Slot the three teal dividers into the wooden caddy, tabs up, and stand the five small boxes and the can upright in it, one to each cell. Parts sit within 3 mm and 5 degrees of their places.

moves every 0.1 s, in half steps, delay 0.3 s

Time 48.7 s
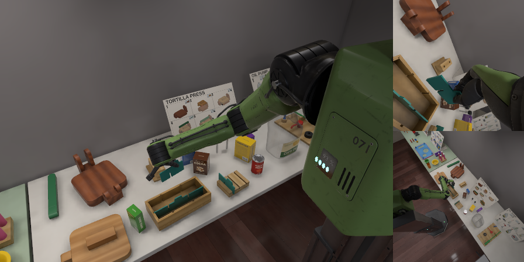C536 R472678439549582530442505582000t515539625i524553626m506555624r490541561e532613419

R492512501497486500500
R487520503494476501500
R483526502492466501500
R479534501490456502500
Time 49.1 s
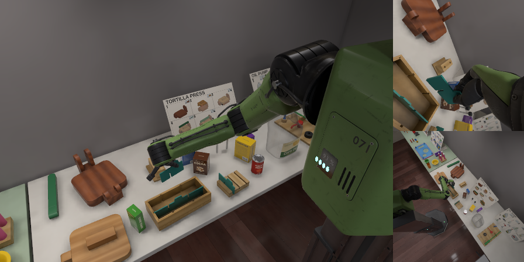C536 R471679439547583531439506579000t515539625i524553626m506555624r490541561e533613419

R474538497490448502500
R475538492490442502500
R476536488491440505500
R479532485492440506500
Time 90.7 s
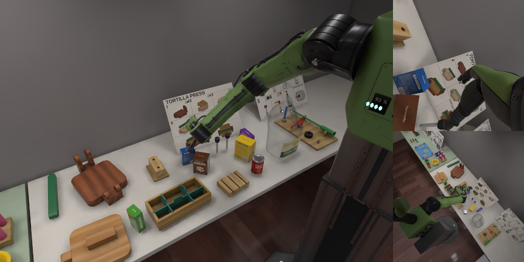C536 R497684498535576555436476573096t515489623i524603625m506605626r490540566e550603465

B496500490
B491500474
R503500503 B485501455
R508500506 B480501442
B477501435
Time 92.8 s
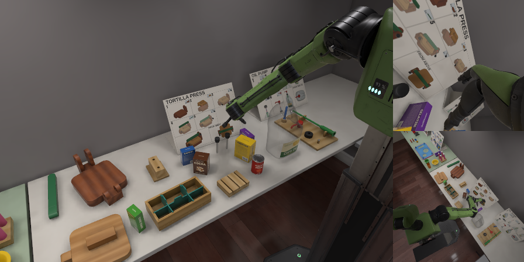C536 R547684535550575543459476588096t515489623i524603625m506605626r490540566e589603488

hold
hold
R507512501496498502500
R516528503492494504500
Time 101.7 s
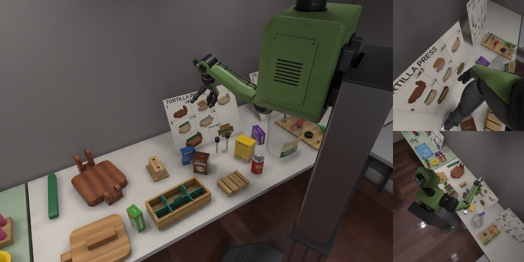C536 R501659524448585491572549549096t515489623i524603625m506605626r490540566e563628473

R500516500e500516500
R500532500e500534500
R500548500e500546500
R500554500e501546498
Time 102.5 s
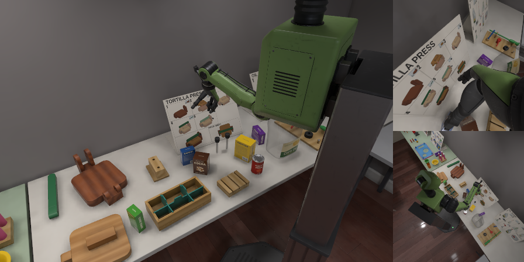C536 R501670525448585491572549549096t515489623i524603625m506605626r490540566e563638472

R500528500e497540503
R500514500
R500502500
hold
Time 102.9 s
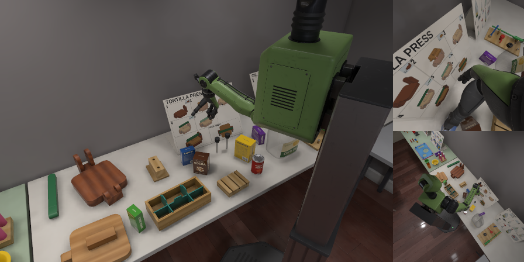C536 R501678524448585491572549549096t515489623i524603625m506605626r490540566e563647473

hold
hold
hold
hold
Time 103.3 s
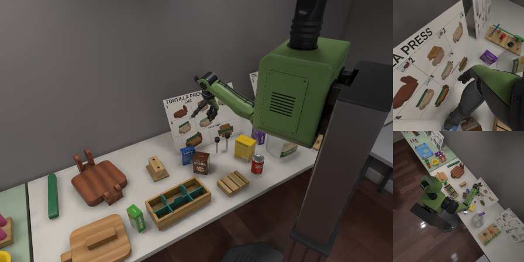C536 R501679525448585491572549549096t515489623i524603625m506605626r490540566e563647473

hold
R509506505500500497500t500512501i500492500m500492500
R520516511499500492500t500515501i500489500m500489500
R536528519497502487500t500513501i500489500m500489500
R549536525497504482500t500511500i500489500m500489500
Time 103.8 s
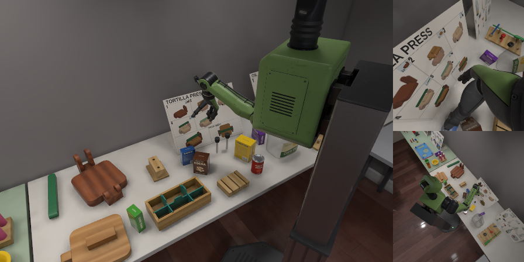C536 R501679525449586491573548549095t515492624i524601626m506603626r490540566e563647473

R569546533495504478500t500504500i500495500m500489500
R585552539494504472500t500504500i500496500m500495500
R596552540493506471500t500499500i500501500m500500499
R602548540493506471500t500509499i499495500m500497499r500500499
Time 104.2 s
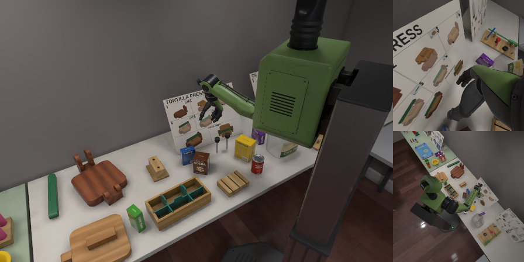C536 R511687530460591490579540546064t515508625i524586626m506587626r490540566e567647476

R607542539493506471500t500501500i500497500m500497500r500500501
R612538538493508471500t500509500i500495500m500494500r500500499
R614530535494508472500t500498500i501500500m500500501r500500501
R615526530493508474500i500501500m500501500
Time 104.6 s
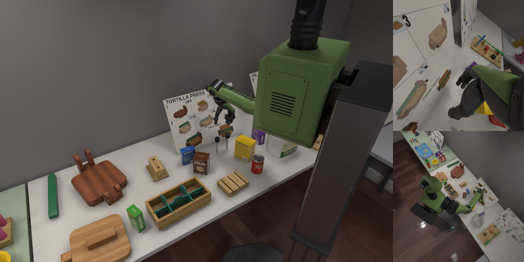C536 R533697538479597486588525541056t515513624i523583626m506584625r490540565e574644482

R615520527493508474500
R612514525492510475500t500498500
R597506521494510479500
R579502514494508482500
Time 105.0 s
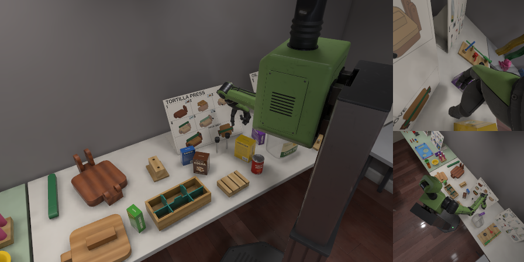C536 R557704544497598481593509535057t515511624i524583626m506583625r490540566e581641488

R559500507497504487500
R540500505499502492500
R522498502498502496500
hold
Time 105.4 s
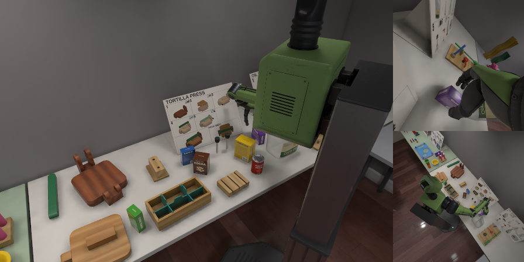C536 R574705547508597477596499529058t515511624i524583626m506583625r490540566e586639491

hold
hold
hold
hold
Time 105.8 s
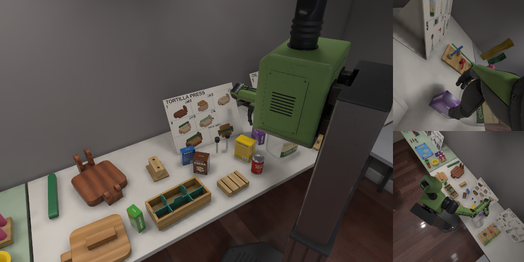C536 R577705548510597476596497529058t515511624i524583626m506583625r490540566e586638492

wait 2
R498514499502498501500
R500528497502496504500
R501540496501496506500
R501544498501498506500
R500538500499500504500
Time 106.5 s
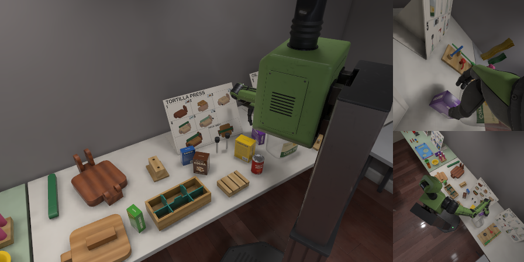C536 R577706547510597477596498529058t515511624i524583626m506583625r490540566e586639491

R499526502500500503500
R499514502500500503500
hold
hold
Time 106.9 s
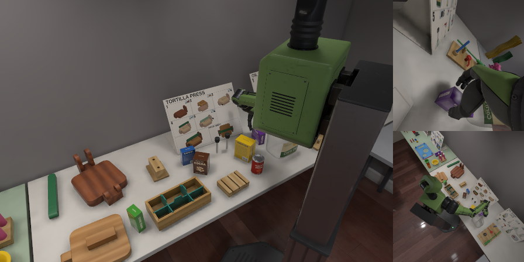C536 R577714547506597476595501530058t515511624i524583626m506583625r490540566e584639491

hold
Rt500505500i500495500m500495500
hold
Ri500495500m500495500
Rt500504500i500495500m500495500
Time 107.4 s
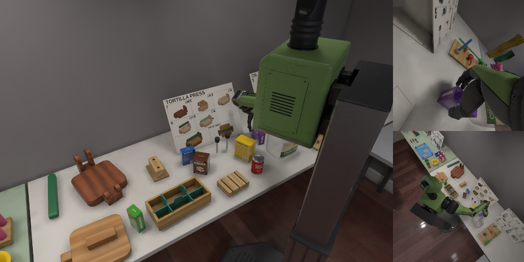C536 R577716547506597477595502530058t515511624i524583626m506583625r490540566e583639491

Rt500504500i500494500m500495500
Rt500504500i500494500m500495500
Rt500504500i500494500m500495500
Rt500504500i500494500m500495500
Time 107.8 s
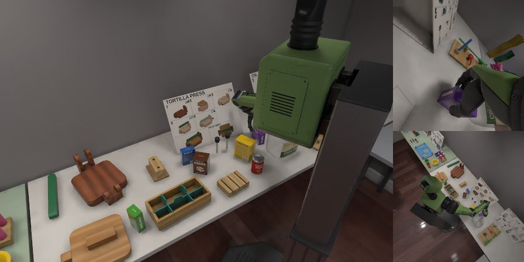C536 R577716547506597477595502530045t515516625i524576626m506576625r490540566e583639491

Rt500504500i500494500m500495500
Rt500505500i500494500m500495500
Rt500500499i500499500m500495500
Rt500508499i499495499m500497499r500500499
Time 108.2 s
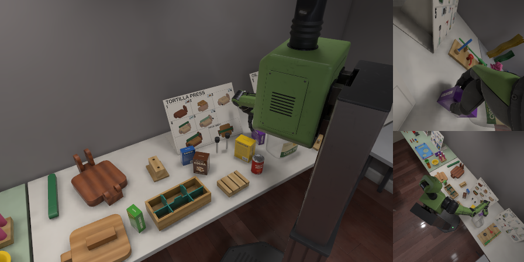C536 R577716547506597477595502530033t515521625i524569626m506570625r490540566e583639491

Rt502523494i498489496m500492496r500500497
Rt503536488i498483494m500487494
Rt504537486i498481493m499484493r500500497
Rt504537486i498480493m499483493r500500497
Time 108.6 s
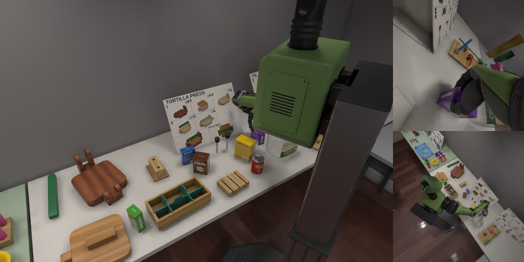C536 R577716547506597477595502530029t515522624i523566626m506567625r490540565e583639491

hold
Rr500500497
hold
R498492499r500501497
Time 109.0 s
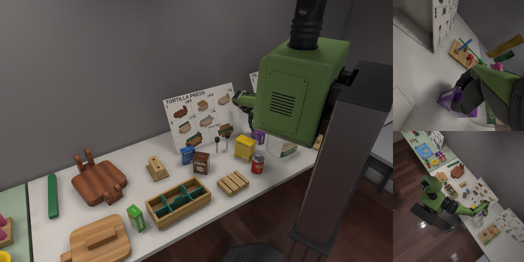C536 R577716547506597477595502530027t515524624i525566625m506566625r490540561e583639491

R497480500500500497500
R497464500501500496500
R498448499501498493500r500501498
R503432503502496491500
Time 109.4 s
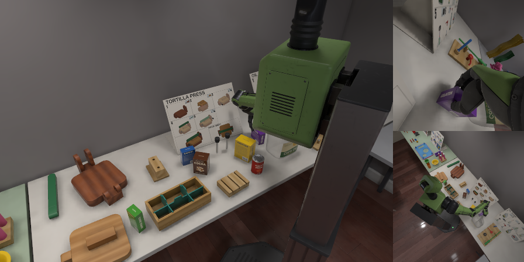C536 R576714547506597477595501530027t515524624i525566625m506567625r490541558e584639491

R513418513503494490500
R534430534508486491500
R566466562511476493500
R587490580514466493500
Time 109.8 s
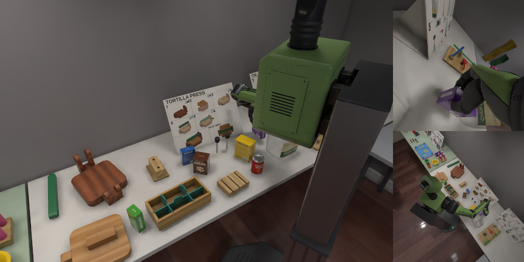C536 R577701548512597479594496533027t515524624i525566625m506567625r490542556e590638491

R592492586516462493500
R589484587515458491500
R586474587515454489500
R582462589514452486500
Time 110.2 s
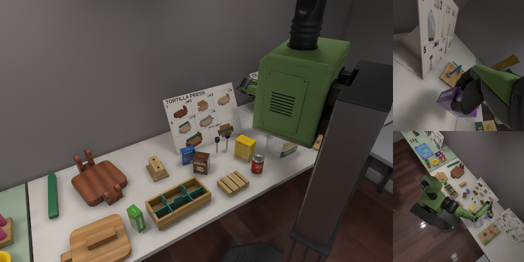C536 R594696564520598491585487551027t515524624i525566625m506567625r490542556e602633494

R580452589516448484500
R568444587514446483500
R558438584511444480500
R546430579511442478500i496478492m500487494r500501500
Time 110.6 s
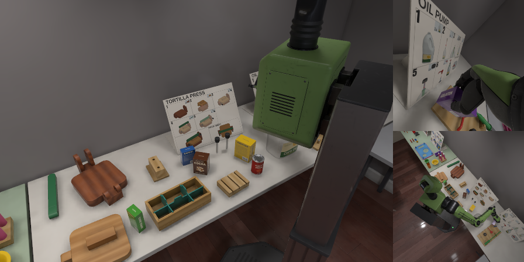C536 R611689583529595509561474575027t515524624i525566625m506566625r490542556e615624497

R536422576511442478500t492540485m500492496
R522422567509442476500t494535486m500482492
R504420561508442478500i498488496m500475488
R488418552508442478500t505525489i499492498m501470486
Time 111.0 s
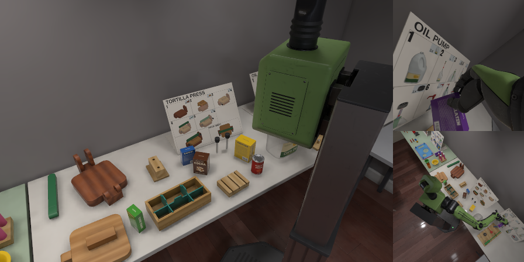C536 R620675600535590528523463590014t520534622i523555623m505570627r490543556e623612500

R476420545505442478500
R465426539505442478500t506527488m498469485
R459432534504442480500t512529487i499497499m491467484
R451432527504442480500
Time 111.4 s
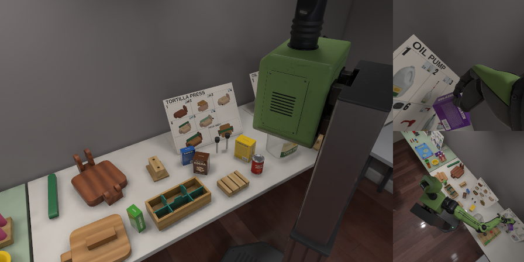C536 R619659612533582546479459589010t512535622i522549621m514572628r490543556e629599504

R445434517504444480500t501529486i498492496m504473487
R437438507502444481500
R433440499502442481500
R430444491500442482500
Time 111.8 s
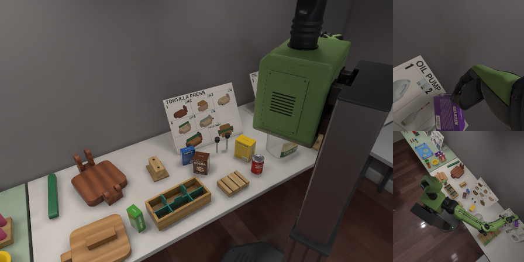C536 R609645618523577560439464571005t524539622i522551622m500568628r490543556e629587508

R429444483500442482500
R425446475500442484500
R423444468500442484500
R422444462500440484500
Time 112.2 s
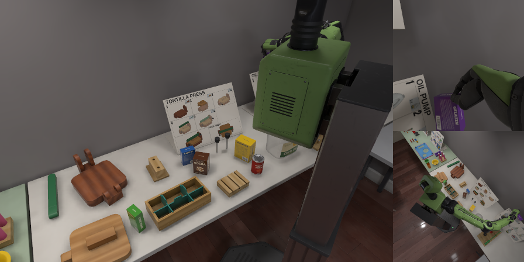C536 R594634617507574566412474539006t523539622i522551622m499568628r490543556e626576511

R422442456500440484500
R420442449500440484500
R419440444499442486500
R422438438499440486500
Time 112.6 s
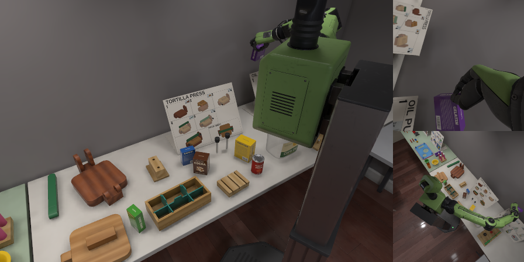C536 R577622610487574565401485498006t523539622i522551622m499568628r490543556e621565514

R425436433499440486500
R428436427499440486500
R430434421497442487500
R434434417496442486500
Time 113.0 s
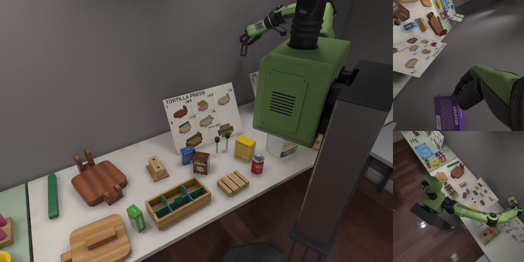C536 R560610597469577556410495457006t523539622i522551622m499568628r490543556e613554516

R439430413497440485500
R444430410497440485500
R449428408496442486500
R458432413496448486500
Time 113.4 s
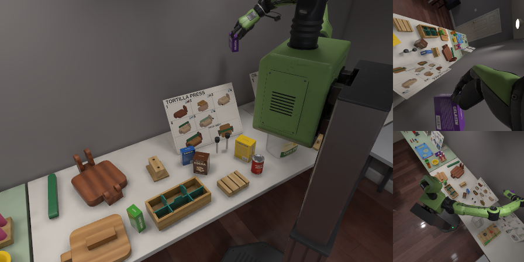C536 R546596580457582538436502424006t523539622i522551622m499568628r490543556e602542516

R468440422497454487500
R477454437498464490500
R486468454496474492500
R494480472498486496500
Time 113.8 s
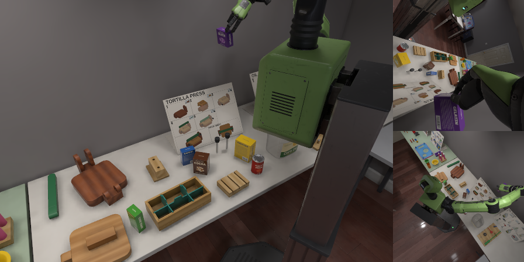C536 R536583562455587520469505405006t523539622i522551622m499568628r490543556e592531514

R499492489498494499500
hold
hold
hold
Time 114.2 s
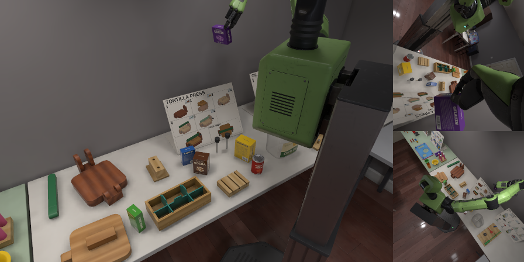C536 R534578555456589513482505402006t523539622i522551622m499569628r490543556e589527512

hold
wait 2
B500500501
B498500505
B495500513
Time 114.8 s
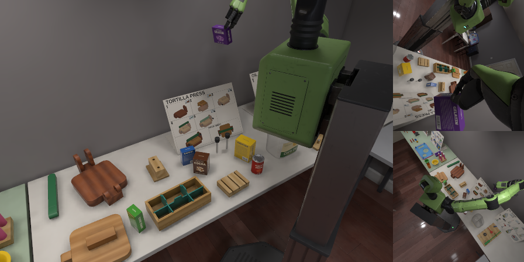C536 R534579555456589513482505402006t523539622i522551622m499569628r490543556e589527512

R500498497 B491500523
B487500532
R498498496 B484499541
R498498496 B481499550
